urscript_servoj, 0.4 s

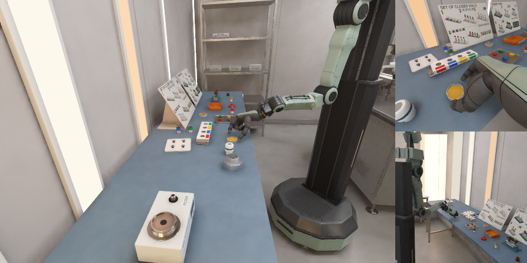R joints 7 2 94 -35 -56 101, 645 -160 41, 63 5 -77, 8 -100 0, 43, tips 20 13 149, 19 99 150, 8 52 90, -13 48 80. Torso joints 758. Base. Camera 1320 648 532, -43 -80 -41, -87 49 -4
servoj([0.1285, 0.0410, 1.6333, -0.6162, -0.9811, 1.7620])
rq_move(159)
set_thumb([0.020, 0.013, 0.149])
set_index([0.019, 0.099, 0.150])
set_middle([0.008, 0.052, 0.090])
set_ring([-0.013, 0.048, 0.080])
set_torso([0.758])
set_base([0.000, 0.000, 0.0000])

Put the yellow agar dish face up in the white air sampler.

servoj([0.1208, 0.0846, 1.5186, -0.6547, -0.9299, 1.8253])
rq_move(183)
set_thumb([0.020, 0.020, 0.149])
set_index([0.019, 0.092, 0.150])
set_base([0.000, 0.000, 0.0001])
